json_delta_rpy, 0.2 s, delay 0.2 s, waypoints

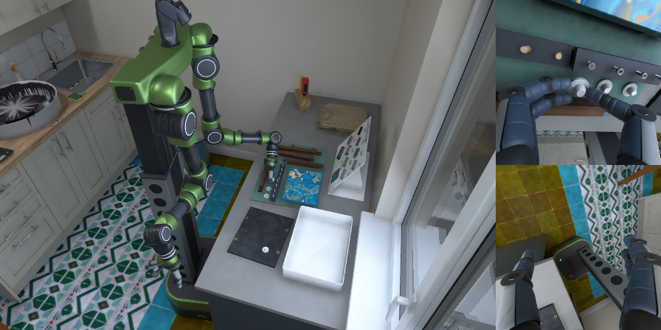R 21 -493 196, -35 -1 -94, -89 32 33, 126, tips 0 -75 146, 12 74 147, -12 74 147. L 377 244 35, 0 -15 -99, 0 -99 15, 16, tips 0 17 129, 12 -18 131, -12 -15 131. Base. Camera 491 -1180 1443, -12 73 -67, 99 14 -3

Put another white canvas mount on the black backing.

{"right": {"position": {"x": -0.1, "y": -0.5, "z": -0.3}, "rotation": {"roll": 0.1, "pitch": -0.2, "yaw": 0.8}, "thumb": {"thumb_x": 0.0, "thumb_y": 0.1, "thumb_z": 0.0}, "index": {"index_x": 0.0, "index_y": -0.1, "index_z": 0.0}, "middle": {"middle_x": 0.0, "middle_y": -0.1, "middle_z": 0.0}}, "left": {"position": {"x": -4.7, "y": -23.9, "z": 19.0}, "rotation": {"roll": 0.1, "pitch": 0.1, "yaw": -0.1}, "grip": 0.02, "thumb": {"thumb_x": 0.0, "thumb_y": -8.1, "thumb_z": -4.0}, "index": {"index_x": 0.0, "index_y": 7.5, "index_z": -3.6}, "middle": {"middle_x": 0.0, "middle_y": 6.5, "middle_z": -3.5}}, "base": {"forward": 0.0, "left": -0.7, "turn_left": 0.0}}
